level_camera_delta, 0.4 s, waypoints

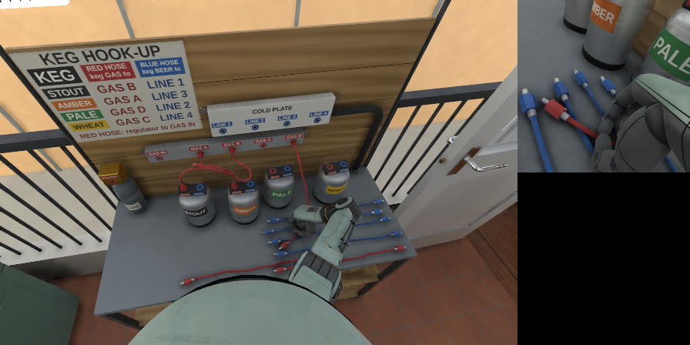R 159 947 450, -17 97 -19, -75 0 66, 0, tips 23 45 130, 26 63 132, 8 52 83, -14 48 74. Base. Camera 953, 0 78 63, 100 0 0

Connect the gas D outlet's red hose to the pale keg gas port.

R497489500t502514492i502487491m500500495r500502495 B500500500
